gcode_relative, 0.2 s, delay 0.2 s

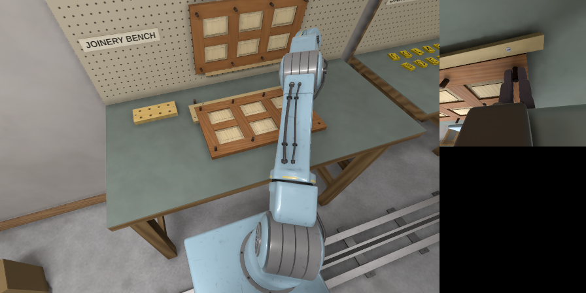R 641 -383 41, 1 1 -100, 0 -100 -1, 8. Base. Camera 8 163 634, 56 -19 -80, -31 -95 0

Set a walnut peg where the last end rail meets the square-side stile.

G91 G1 X0.0 Y0.0 Z0.0 A0.0 B0.0 C0.0 S0.0
